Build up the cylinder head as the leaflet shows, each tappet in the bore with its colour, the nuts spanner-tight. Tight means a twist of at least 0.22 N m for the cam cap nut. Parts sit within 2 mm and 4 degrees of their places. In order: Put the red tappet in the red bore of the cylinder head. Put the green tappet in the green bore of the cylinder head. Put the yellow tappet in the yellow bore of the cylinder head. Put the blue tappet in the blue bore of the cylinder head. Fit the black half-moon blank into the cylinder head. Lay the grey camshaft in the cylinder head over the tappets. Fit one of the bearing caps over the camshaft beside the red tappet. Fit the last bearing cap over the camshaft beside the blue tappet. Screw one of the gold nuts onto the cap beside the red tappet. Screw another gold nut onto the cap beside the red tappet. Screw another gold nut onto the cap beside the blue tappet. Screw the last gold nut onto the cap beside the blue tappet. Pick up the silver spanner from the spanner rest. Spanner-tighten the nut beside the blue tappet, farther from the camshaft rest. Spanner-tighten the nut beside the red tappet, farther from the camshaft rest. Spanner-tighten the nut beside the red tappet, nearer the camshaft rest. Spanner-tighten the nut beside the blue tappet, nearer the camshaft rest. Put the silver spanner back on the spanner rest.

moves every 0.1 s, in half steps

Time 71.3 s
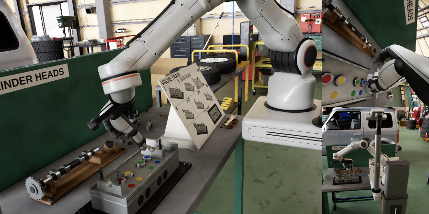C517 R473586450535589530438498578070t521523677i533614678m509615678r486557594l469555585e553478455

R480496539494530506500t500508500i500488500m500488500
R480498541496530506500t500508500i500488500m500488500
R480500541496528508500t500509500i500488500m500488500
R481502543496528508500t500509500i500495500m500490500
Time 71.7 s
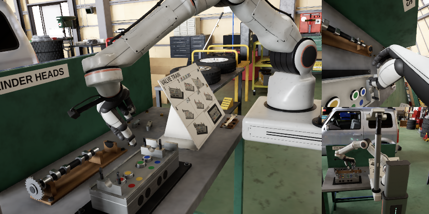C517 R468586458536592518457499590045t521533677i533599678m509599678r486557594l469555585e548481459

R484502544496528508500t500503500i500495500m500495500
R483502542497528510500t500503500i500497500m500497500
R481502543498528511500t501500500i500499500m500499500
R483504542498528511500t501505499i500498499m500497499r500500498l501501498
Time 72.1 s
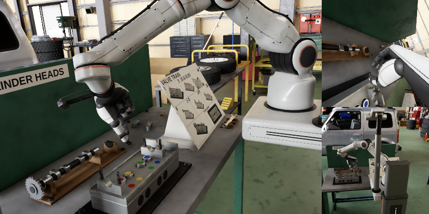C517 R464587467533594507478500598035t521538677i533594678m509593678r486557594l469555585e543483464

R483504542498528511500t500501500i500499500m500499500r500500501l501500500
R483506542500528511500t500505499i500497499m500498499r500500499l501500499
R483506542500528511500t500500501i500500501m500501501r500500501l500500501
R483508542500528513500
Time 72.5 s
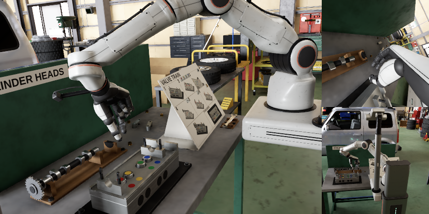C517 R459589475526597500500500600030t522541676i533592677m509592677r486557593l470555584e540486469

R482506540501526515500
R483508536502526512500t500499500
R481508536503528514500
R481510536503526514500
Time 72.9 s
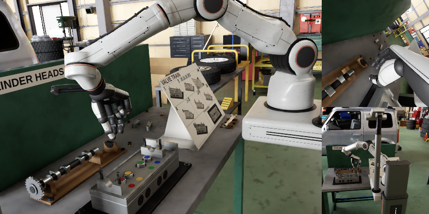C517 R454591482517598497518500598032t522540677i533593678m509593678r486557594l470556585e536490473

R481508536503526514500
R481508532505526513500
R483510529505524513500
R485508524504518511500
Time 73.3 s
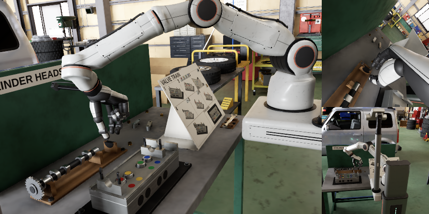C517 R448594490505600497540501592033t522539677i533593678m509593678r486557594l470556585e533495477

R490506518503514508500
R492506513504512505500
R495504510504508505500
R499502504501504504500
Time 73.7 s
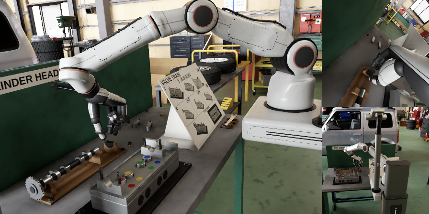C517 R445595494500600500548500588033t522539677i533593678m509593678r486557594l470556585e531498478

R503498501
hold
hold
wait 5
R507510502
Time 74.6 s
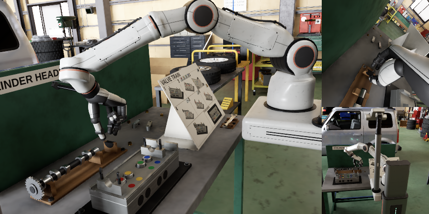C517 R445595494500600499548501587033t522539677i533593678m509593678r486557594l470556585e531498478

R508524506
R508528506498502501500
R505522502
R505522502
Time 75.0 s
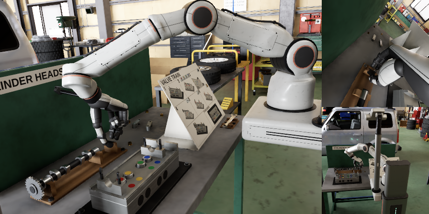C517 R446601495500600499549501587033t522539677i533593678m509593678r486557594l470556585e530500478

R504520501
R503510501
hold
hold
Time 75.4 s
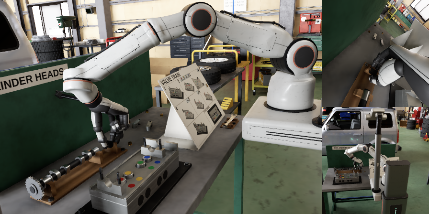C517 R446604495500600499549501587033t522539677i533593678m509593678r486557594l470556585e530501478

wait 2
Rt500506500i500494500m500494500
hold
Ri500493500m500494500
Rt500505500i500493500m500494500
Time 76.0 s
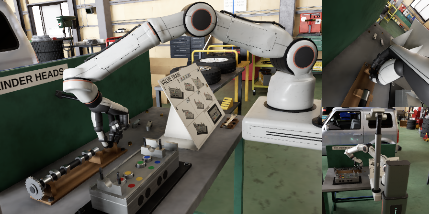C517 R446604495500600499549501587021t522545677i533587679m509587678r486557594l470556585e530501478

Rt500505500i500493500m500494500
Rt500505500i500493500m500494500
Rt500501499i500497499m500498499
Rt500508497i499495497m500496497r500500498l500500498
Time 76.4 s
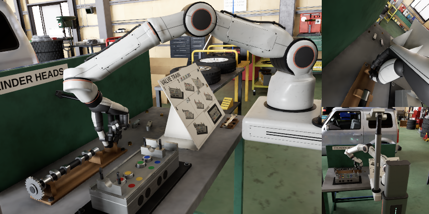C517 R446604495500600499549501587014t522547677i534583679m509583679r486557594l470556585e530501478

Rt501515495i499492497m499493496r500500496l501500496
Rt502520494i498490497m499491496r500500496l501501496
Rr500500496l501501496
Ri498490496r500500496l501501496
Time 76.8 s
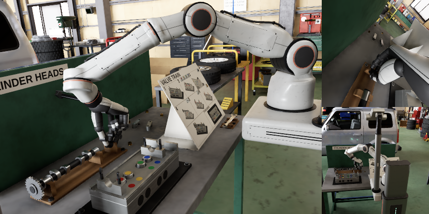C517 R446604495500600499549501587012t522549676i534582679m509582678r486557589l470556580e530501478

Rr500500496
Rr500501496l500501497
Rr500501496l500501497
R503490501
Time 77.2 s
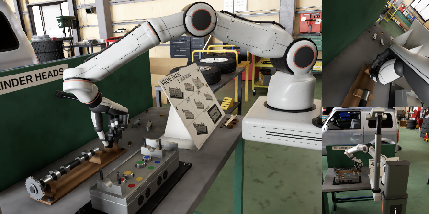C517 R446604495500600499549501587012t522549676i534582678m509582678r486558584l470558576e530501478

R503474501r499501496l500501497
R504464499
R507464495
R517466488r500502498l500501499
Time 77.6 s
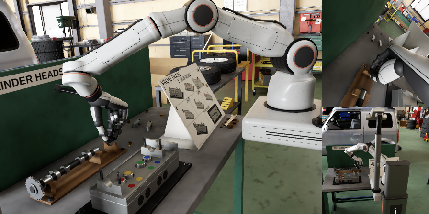C517 R447599494499600499549501587012t522549676i534582678m509582678r486558581l469559573e531497478

R532460476
R553454463
R572448452
R585450445501500497500
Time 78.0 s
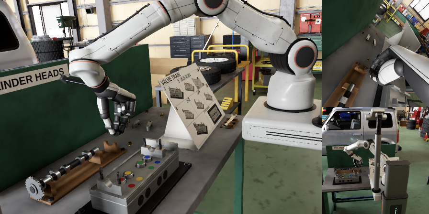C517 R457589486499600499549502587012t522549676i534582678m509582678r486560580l469560573e540484475

R597456443
R601470444
R605478442
R601490444
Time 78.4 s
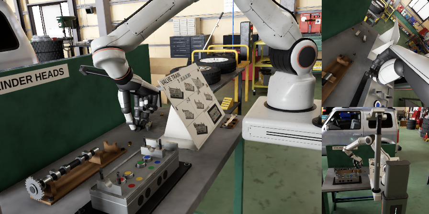C517 R478582474499600499549501587012t522549676i534582678m509582678r486560580l469560573e554469471

R595500450499500498500
R579514460
R552522473
R527522486
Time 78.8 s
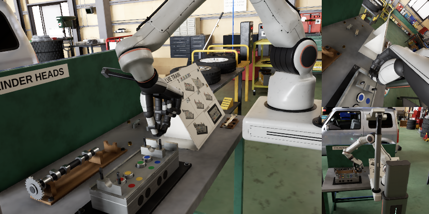C517 R494584465499600499549501587012t522549676i534582678m509582678r486560580l469560573e563463469

R511510496
hold
hold
hold
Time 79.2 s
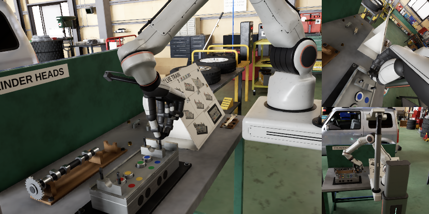C517 R496586464500600499549501587012t522549676i534582678m509582678r486560580l469560573e562464468

hold
hold
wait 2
R499510503
R497520503499500498500
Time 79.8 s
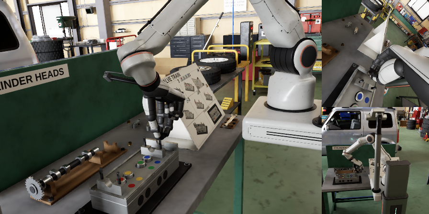C517 R495587464500600499549501587012t522549676i534582678m509582678r486560580l469560573e562464468

R498516501
R499506498
R503500501
R506500504
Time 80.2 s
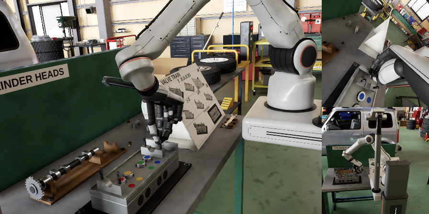C517 R495589464501600499549501587012t522549676i534582678m509582678r486560580l469560573e560466468

R503500503
R499500498
R502500499
R503500503
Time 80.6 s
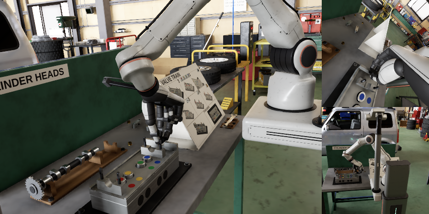C517 R495590464501600499549501587012t522549676i534582678m509582678r486560580l469560573e560466468

R503502501
hold
hold
R503500503
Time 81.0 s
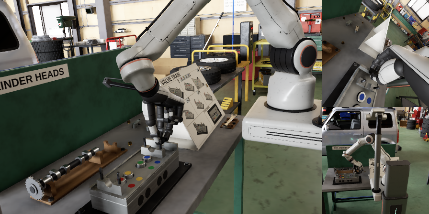C517 R495590464501600499549501587012t522549676i534582678m509582678r486560580l469560573e560466467

hold
R501500502
R500500500
hold
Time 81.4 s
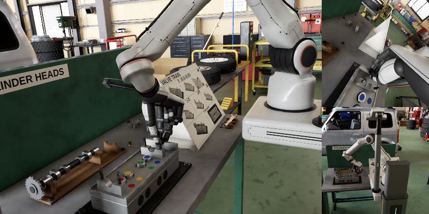C517 R495590464501600499549501587012t522549676i534582678m509582678r486560580l469560573e560466468

hold
hold
hold
R503508501
R503516501
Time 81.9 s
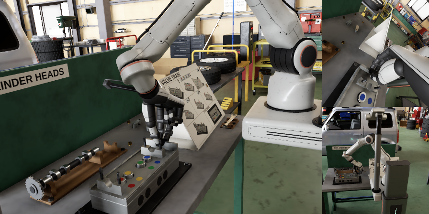C517 R495592464501600499549501587012t522549676i534582678m509582678r486560580l469560573e559466467

hold
hold
R501498502
hold
